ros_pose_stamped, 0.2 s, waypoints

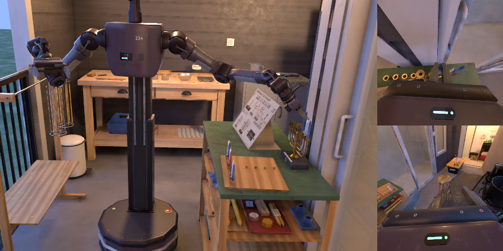R 493 -265 456, 77 54 -34, 58 -81 3, 110. L 323 867 265, 7 70 -71, 100 -10 -1, 8. Base. Camera 1841 309 725, -95 0 -33, -2 100 4
right_pose: {position: {x: 0.4931, y: -0.2649, z: 0.4557}, orientation: {x: -0.776, y: -0.257, z: -0.552, w: 0.164}}
right_gripper: {position: 0.1100}
left_pose: {position: {x: 0.3229, y: 0.8668, z: 0.2649}, orientation: {x: -0.687, y: -0.620, z: -0.279, w: 0.256}}
left_gripper: {position: 0.0080}
base: {forward: 0.0000, left: 0.0000, turn_left: 0.000}

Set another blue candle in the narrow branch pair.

right_pose: {position: {x: 0.4928, y: -0.2652, z: 0.4556}, orientation: {x: -0.777, y: -0.256, z: -0.551, w: 0.164}}
left_pose: {position: {x: 0.3226, y: 0.8665, z: 0.2606}, orientation: {x: -0.686, y: -0.620, z: -0.280, w: 0.257}}
left_gripper: {position: 0.0075}
base: {forward: -0.0002, left: -0.0001, turn_left: 0.000}
